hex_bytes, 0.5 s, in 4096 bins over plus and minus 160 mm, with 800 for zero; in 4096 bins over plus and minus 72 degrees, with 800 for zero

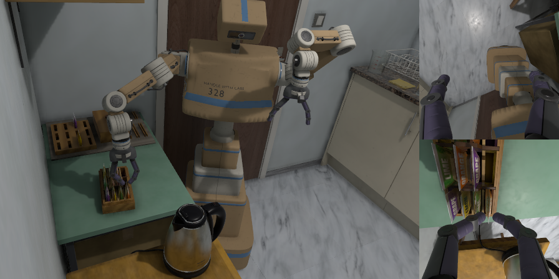R -223 827 953, 9 99 -8, 94 -6 33, 10, tips 0 -14 146, 0 13 147. L 367 599 1115, 0 100 0, -100 0 0, 126, tips 0 75 146, 0 -74 147. Base. Camera 937, 6 54 84, 99 -10 0

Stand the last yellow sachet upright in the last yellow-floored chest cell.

C035DA72E81382A7D5EA5800800800800800800800800800800800800000800800800800800800800800800
